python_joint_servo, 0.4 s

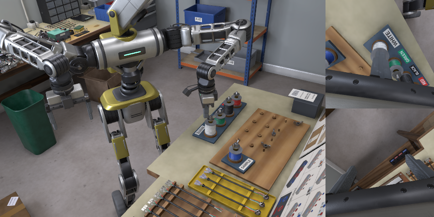R joints -13 127 21 118 -56 77 -145, 353 -305 291, 0 0 -100, 0 100 0, 110. L joints 104 60 -115 128 -93 76 -44, 342 224 124, 1 0 -100, -93 36 -1, 0. Torso joints 422. Base. Camera 1229 -304 868, -77 29 -56, 39 92 -7
right.servo_j([-0.234, 2.219, 0.367, 2.055, -0.973, 1.350, -2.527])
right.gripper.move(0.110)
left.servo_j([1.807, 1.051, -2.006, 2.233, -1.629, 1.319, -0.773])
left.gripper.move(0.000)
torso.move(0.422)
base.move(0.000, 0.000, 0.000)

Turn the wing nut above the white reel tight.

right.servo_j([-0.235, 2.221, 0.368, 2.055, -0.972, 1.350, -2.526])
left.servo_j([1.816, 1.211, -2.018, 2.271, -1.648, 1.349, -0.753])
